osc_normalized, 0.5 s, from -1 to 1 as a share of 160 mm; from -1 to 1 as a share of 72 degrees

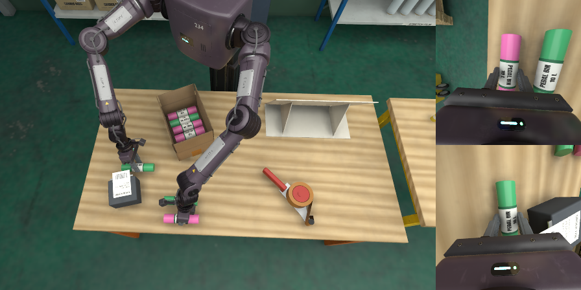R 604 -35 24, 21 38 -90, 77 51 39, 38. L 682 278 23, 33 -4 -94, -81 -52 -26, 39. Base. Camera 723 504 1153, -34 -23 -91, -55 83 -1

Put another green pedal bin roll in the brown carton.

[-0.103, -0.194, 0.524, 0.000, 0.000, 0.000, 0.35, -0.067, -0.033, 0.523, 0.001, 0.007, 0.027, 0.33, 0.000, 0.000, 0.000]
